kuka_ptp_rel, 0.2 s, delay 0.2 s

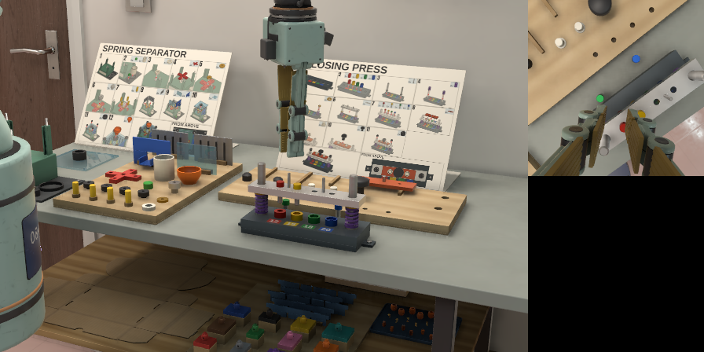R joints -8 30 124 -1 25 -5, 633 87 176, 0 0 -100, 23 -97 0, 29. Torso joints 152. Base. Camera 387 -1381 579, 12 94 -30, 99 -13 0

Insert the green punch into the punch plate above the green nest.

PTP_REL {A1 -1.00, A2 3.15, A3 0.54, A4 0.45, A5 -3.65, A6 -8.06}
